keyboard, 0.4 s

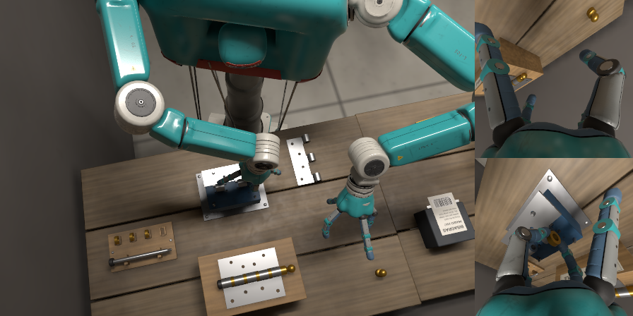R 31 980 274, -13 99 -1, 21 2 -98, 19, tips 0 -16 123, 86 0 117, 0 16 122, -86 0 117. L 266 888 117, -3 81 -59, 96 19 21, 99, tips 0 56 123, 94 0 110, 0 -56 123, -94 0 110. Base. Camera 1943, 0 95 32, 100 0 0

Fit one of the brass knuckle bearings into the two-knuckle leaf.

R> a1 f10 s3 e1 x15 L> x1
